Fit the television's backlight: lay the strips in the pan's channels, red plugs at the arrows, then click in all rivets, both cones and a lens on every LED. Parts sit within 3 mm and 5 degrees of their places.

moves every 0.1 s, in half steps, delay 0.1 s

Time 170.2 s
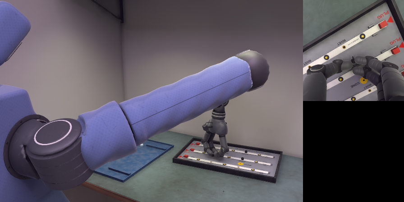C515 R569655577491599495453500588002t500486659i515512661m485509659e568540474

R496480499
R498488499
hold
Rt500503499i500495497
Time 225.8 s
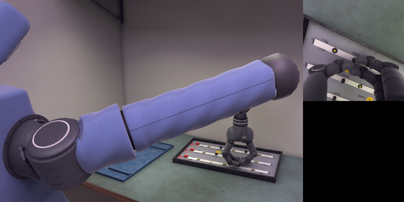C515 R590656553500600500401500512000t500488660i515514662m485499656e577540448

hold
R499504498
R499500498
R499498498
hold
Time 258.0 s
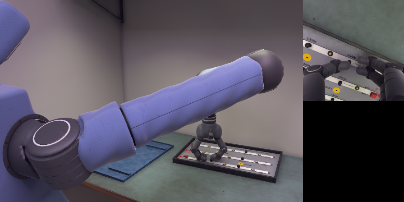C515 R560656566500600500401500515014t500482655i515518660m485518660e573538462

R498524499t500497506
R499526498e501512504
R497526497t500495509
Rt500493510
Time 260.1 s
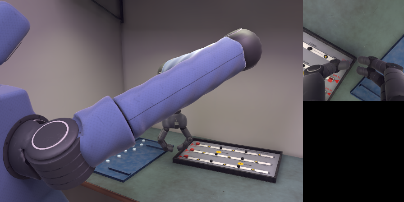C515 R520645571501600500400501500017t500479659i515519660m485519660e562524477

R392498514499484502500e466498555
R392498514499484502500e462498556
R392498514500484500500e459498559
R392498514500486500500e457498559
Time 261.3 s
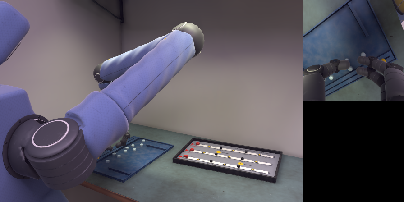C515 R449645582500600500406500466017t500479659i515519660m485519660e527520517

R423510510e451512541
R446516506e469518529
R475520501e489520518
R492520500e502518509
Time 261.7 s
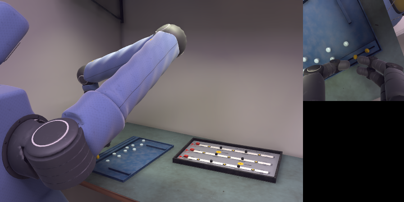C515 R432647585501600499407500463017t500479659i515519660m485519660e515521526

R498514499e505514504
hold
hold
hold
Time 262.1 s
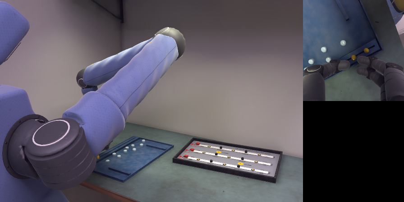C515 R432651585500600500407500463017t500479659i515519660m485519660e515523528

hold
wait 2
R498508499
R499520498
R497526497
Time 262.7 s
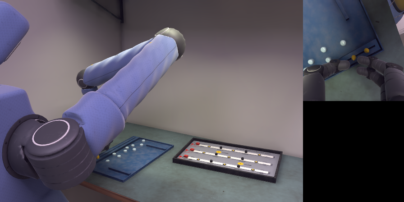C515 R432652585500600500407500463017t500479659i515519660m485519660e515524528

R496524499
R498516499
hold
hold
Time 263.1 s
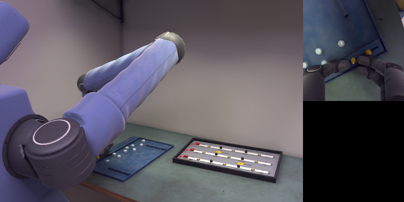C515 R432657585500600500407500463017t500479659i515519660m485519660e515528529

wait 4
Rt500505500i500495500m500495500
hold
Ri500495500
Rt500504500i500495500m500495500
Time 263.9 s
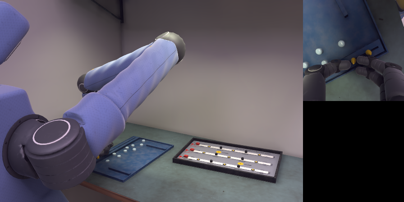C515 R432657585500600500407500463011t500483659i515516660m485516660e515528529

Rt500503500i500495500m500495500
Rt500501500i500498500m500495500
Rt500499499i500500499m500495500
Rt500501498i500497498m500500499
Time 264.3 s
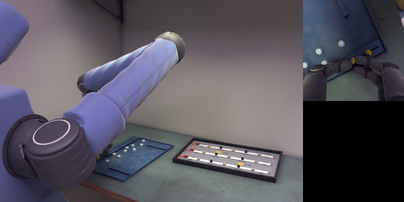C515 R432657585500600500407500463005t500485660i515513661m485510660e515528529

Rt500503498i500496498m500500499
Rt500504498
hold
hold
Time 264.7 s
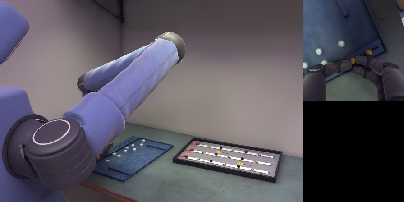C515 R432657585500600500407500463004t500485659i515513661m485509659e515528529

R498496499
R498492499
R496492499
R496492499
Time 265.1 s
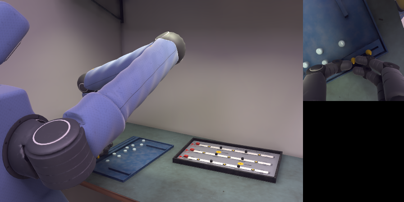C515 R432656585500600500407500463004t500485659i515514661m485509659e515527529

hold
R498496499
hold
hold
R498494499t500505498i500494497m500498499
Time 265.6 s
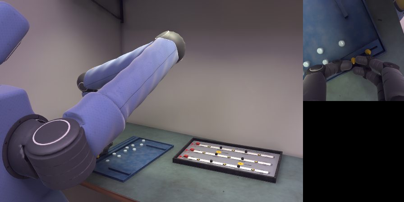C515 R432655585500600500407500463004t500485659i515514661m485509659e515527529

R499486498t500505497
R502474499t500506497i500493497
R509466496m500498499e511478484
R535462493e529476471
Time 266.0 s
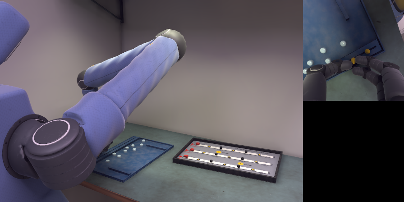C515 R432652585500600500407500463003t500485659i515514661m485507658e516525528

R563462490i500492496e549478458
R586472489e564486447
R597482487e567492444
R599490486500502500500e567498444
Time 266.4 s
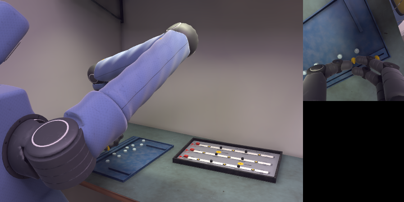C515 R448645583500600500407500463002t500486659i515514661m485506658e525520519

R600494484e565502443
R600496484e559504444
R599498486498502499500e555504445
R597496485
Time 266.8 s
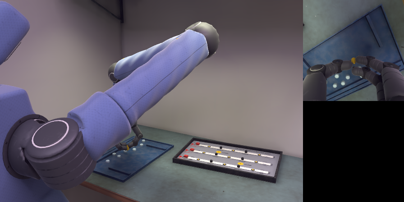C515 R471644579499600500407499463002t500486659i515514661m485506658e539519505

R599496486501502498500
R599498486501502498500
R600498484e542506447
R600498484501502498500e537504448
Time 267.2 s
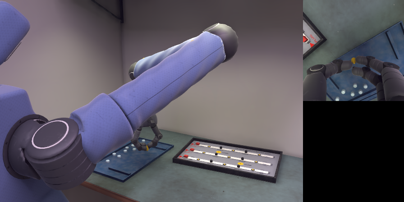C515 R493644576499600500406499465002t500486659i515514661m485506658e551521492

R599496486501504498500e537506448
R599496486e535510449
R601498487e532510453
R599498486500502500500e529512454
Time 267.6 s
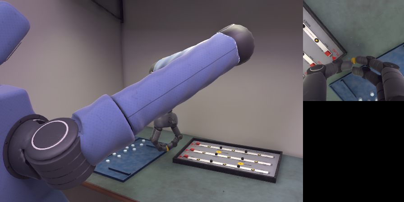C515 R516644573499600500406500466002t500486659i515514661m485506658e559521480

R600496484e526510457
R600496484501502498500e523512461
R599496486501504498500e520512466
R597498487e519512470
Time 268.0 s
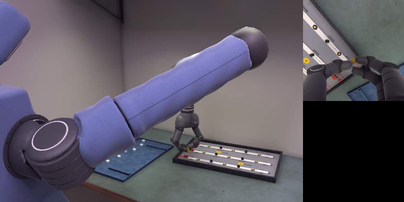C515 R536644570499600500405499467002t500486659i515514661m485506658e565523469

R599496486501502498500e518514472
R599496486e515512475
R600498484501502498500e512510480
R599498486
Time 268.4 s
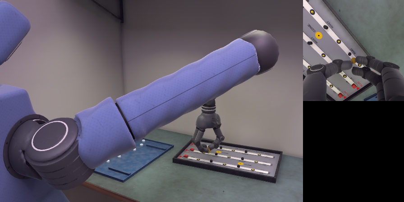C515 R562644566499600500405499469002t500486659i515514661m485506658e569525461

R597502485501502498500
R595508485
R591516488e505518504
R571528491
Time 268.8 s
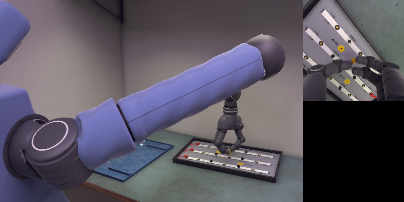C515 R581646563499600500405499470002t500486659i515514661m485506658e571528457

R545534494
R522532496
R504524499e508530508
R496510499e507524506
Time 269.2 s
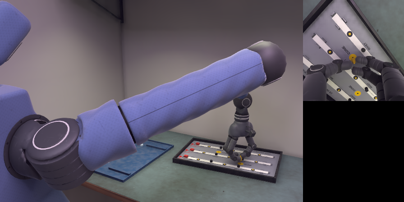C515 R593654561499600500405499470002t500486659i515514661m485506658e572532458

Re503514505
Rt500505498i500491495
Re505518505
R498496499e505520505
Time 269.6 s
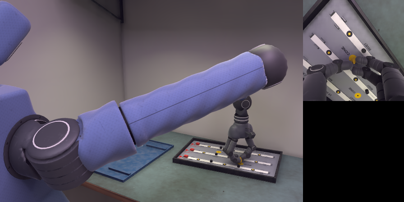C515 R593655561500600500405500470002t500485659i515514661m485506658e573534458

hold
hold
hold
hold
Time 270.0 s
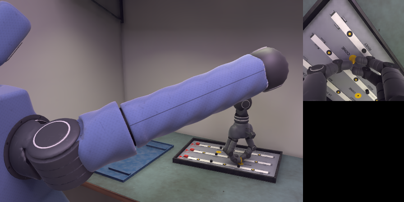C515 R593655561500600500405500470002t500485660i515514661m485506658e574536457

hold
R498502501
R499508502
R499508502
R498506499
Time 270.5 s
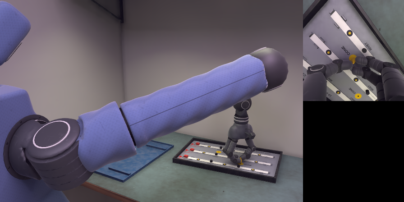C515 R593656562500600500405500470002t500485660i515514661m485506658e574537458

R496502499
Rt500506497m500499500
hold
Rt500505497
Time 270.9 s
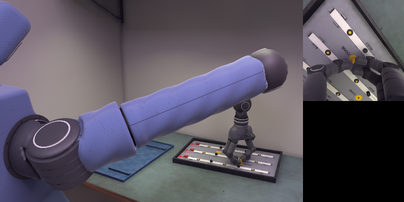C515 R593657562500600500405500470001t500486660i515513661m485506658e574537458

Rt500506497
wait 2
Rt500503498i500496498
Rt500499500i500499500
Rt500498500i500502500m500502500
Rt500497500i500503500m500503500
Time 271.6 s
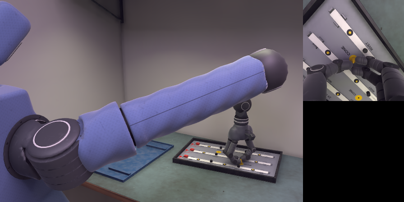C515 R593657562500600500405500470002t500485659i515513661m485505658e574537458

R498498499t500496500i500505500m500505500
Rt500494500i500506500m500510501
Rt500496500i500504500m500510502
Rt500498499m500508502
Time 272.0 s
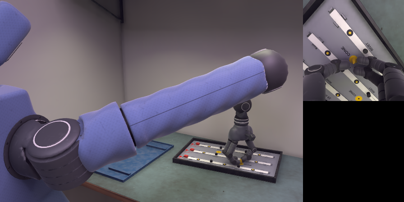C515 R594658562500600500405500470013t500480660i515518661m485512658e574537458

Ri500500499
Rm500502501
R498490499
R498482499
R495472496m500501500
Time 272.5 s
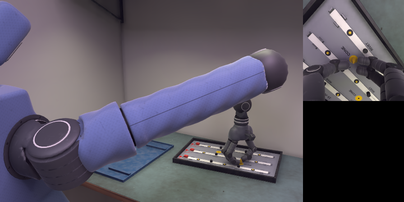C515 R594657562500600500405500470017t500479659i515519660m485518660e574537458

R493468494
R489474489
R483488481
R484506481
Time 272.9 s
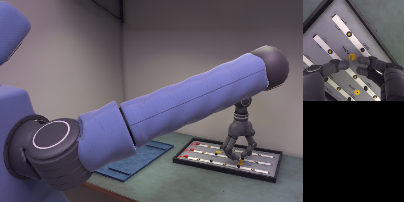C515 R593652561500600500405500470017t500479659i515519660m485519660e574535456

R494522490
R501530498
R500532500
R501530498t500497505
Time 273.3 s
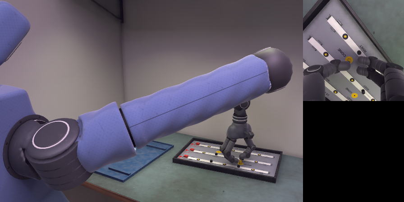C515 R591654559500600501404500470014t500482654i515519660m485519660e575536454

R497526497498500501500t500495507
Rt500493509
Rt500492511
R495522495t500491512
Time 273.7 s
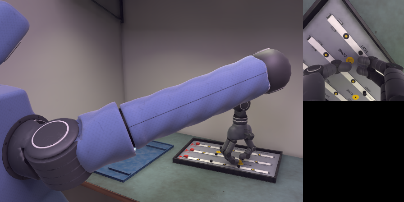C515 R592655559501600501404501471012t500484651i515519660m485519660e575537455

R495516495t500490514
R495504495t500489515e499500504
R495488496t500488514
R490472497t500488513
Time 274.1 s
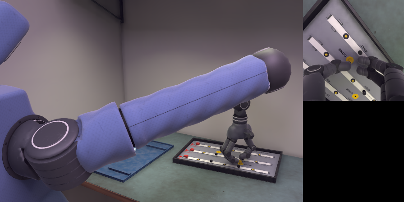C515 R592654559500600500404501471014t500482655i515519660m485519660e575536455

R471462500t500489510
R441458502t500496503
R415464506500498500500t500506494e492482506
R400476508500496500500t500508491e490482512
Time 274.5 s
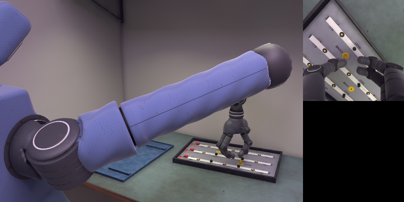C515 R585648559500600500404500470026t500471668i515519660m485519660e574533453

R394488508500494500500t500507492
R392494509500492500500
R392498509499492502500
R394498508499492502500e487496532
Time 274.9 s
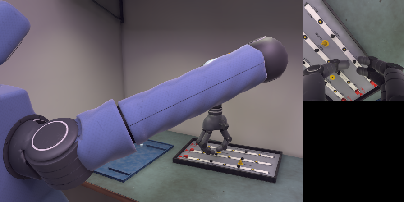C515 R563645561501600500406501466017t500479659i515519660m485519660e572529456

R392498507499492502500e484492535
R390498509499490502500e483494539
R394498508499490502500e482496541
R394498508499490502500
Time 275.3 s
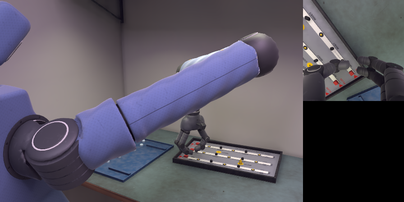C515 R539645564501600500408501460017t500480658i515519660m485519660e569527463

R394498508499492502500
R392498509500492500500
R392496509500490500500e471492552
R392496509499490502500e466490555
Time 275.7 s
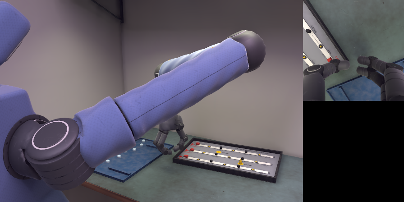C515 R516645566501600500411501454017t500480658i515519660m485519660e563525474

R392496507499490502500e466494555
R394498508499492502500e464498556
R392498507499492502500e461498558
R392498507500490500500e456500561
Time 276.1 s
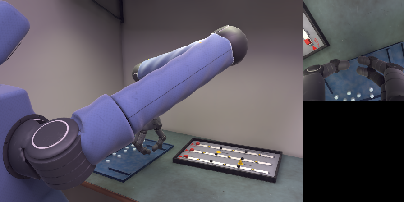C515 R492645569500600500415500448017t500480658i515519660m485519660e555522487

R392498509502490501500e454500560
R392498509501492502500e450500561
R392496509499492502500e446500562
R394498508500490500500e442502561
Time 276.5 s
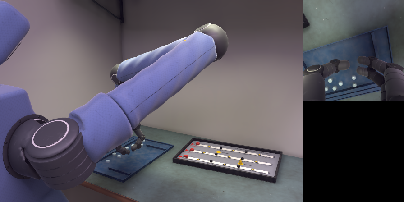C515 R469645571500600500418500442017t500480658i515519660m485519660e543521501

R394498508500492500500e440502558
R394498508500494500500e438502558
R394500508499494502500e435504557
R398502507
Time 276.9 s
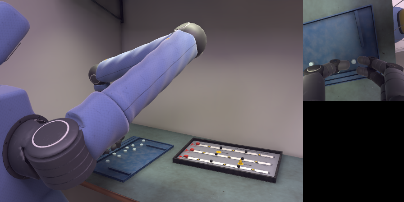C515 R445645573501600500422500437017t500480658i515519660m485519660e529520516

R413504507502498501500
R434512507502498501500
R460520501
R484522500
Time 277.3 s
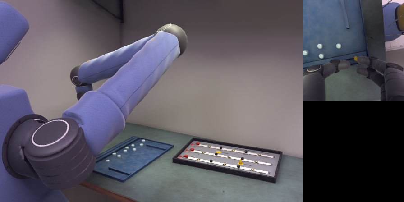C515 R427647575501600500423500436017t500480658i515519660m485519660e515521526

R496516499
hold
R498500499
hold
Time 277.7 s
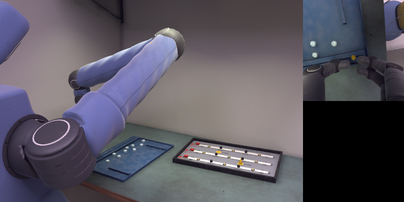C515 R425650575500600500423500436017t500480658i515519660m485519660e515524528

hold
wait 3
R498510499
R498520499
R498526499e498516508
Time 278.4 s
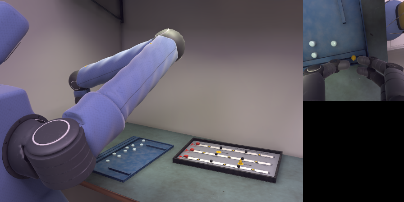C515 R425652575500600500423500436017t500480658i515519660m485519660e515525528

R498526499
R498514499
hold
R499498498
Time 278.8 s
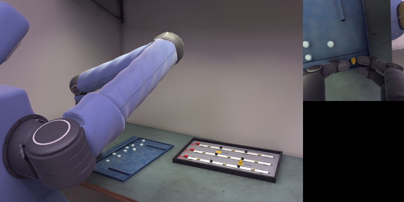C515 R425657575500600500423500436017t500480658i515519660m485519660e514528530

hold
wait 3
Rt500504500i500495500m500495500
hold
hold
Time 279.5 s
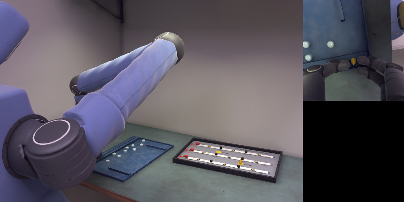C515 R425657575500600500423500436016t500480658i515518660m485518660e514528530

Rt500504500i500495500m500495500
Ri500495500m500495500
Rt500504500i500495500m500495500
Rt500499500i500500499m500495500
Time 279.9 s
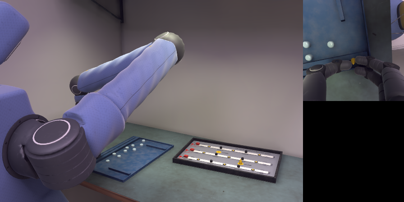C515 R425657575500600500423500436006t500484659i515513660m485512660e514528530

Rt500501499i500498499m500500499
Rt500503498i500497498m500500499
Rt500503498m500500499
Rt500504498i500496499
